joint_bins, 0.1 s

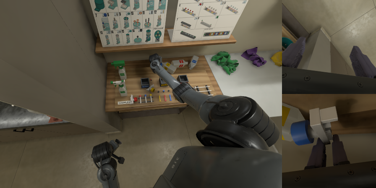R joints 22 27 5 54 26 -58 15, 531 -692 918, 17 -63 -76, 82 52 -25, 18. L joints -10 7 -31 120 3 -107 29, 311 90 938, 0 0 -100, 0 100 0, 94. Torso joints 564. Base. Head -50 65. Camera 200 -47 1676, 28 -33 -90, -77 -64 0

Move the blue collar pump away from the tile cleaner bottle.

112 131 135 155 127 109 118 1 128 128 128 128 128 128 128 255 128 128 128 128 128 128
